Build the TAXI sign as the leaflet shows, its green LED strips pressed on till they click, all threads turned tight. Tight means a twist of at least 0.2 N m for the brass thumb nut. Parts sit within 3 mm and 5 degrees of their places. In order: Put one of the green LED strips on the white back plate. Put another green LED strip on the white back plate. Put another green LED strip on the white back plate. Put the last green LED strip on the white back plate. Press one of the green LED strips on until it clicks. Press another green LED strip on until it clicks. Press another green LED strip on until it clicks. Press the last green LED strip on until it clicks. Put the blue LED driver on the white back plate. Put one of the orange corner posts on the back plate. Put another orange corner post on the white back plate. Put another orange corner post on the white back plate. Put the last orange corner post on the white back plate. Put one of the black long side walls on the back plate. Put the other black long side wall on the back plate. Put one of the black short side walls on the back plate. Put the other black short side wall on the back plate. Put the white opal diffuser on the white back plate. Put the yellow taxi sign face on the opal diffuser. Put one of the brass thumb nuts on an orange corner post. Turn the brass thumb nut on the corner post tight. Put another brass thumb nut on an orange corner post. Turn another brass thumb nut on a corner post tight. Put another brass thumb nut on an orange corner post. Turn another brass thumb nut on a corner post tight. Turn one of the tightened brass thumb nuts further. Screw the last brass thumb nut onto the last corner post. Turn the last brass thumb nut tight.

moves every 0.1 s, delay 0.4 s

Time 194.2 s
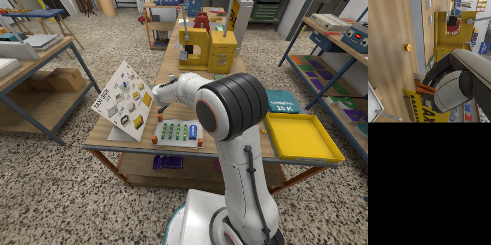C551 R518648410579561508490500600019t521547676i533587678m508587678r486561580l469560572e517547298 E511551

R502508500t500512496i500494498m500494498
Rt499510497m500495498
Ri499495499
Ri499496499
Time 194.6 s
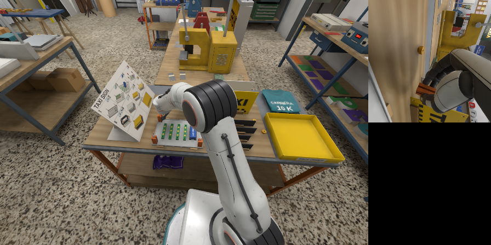C551 R520662416584553509489500599019t521547676i533587678m508587678r486561580l469560572e512557308 E511551

hold
hold
R502499499
R503499499
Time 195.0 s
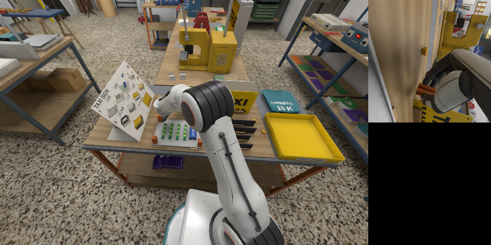C551 R520664416584553510489500599019t520546676i534587677m509587678r486561580l469560572e511558309 E511551

hold
hold
hold
R500501499
R500504499
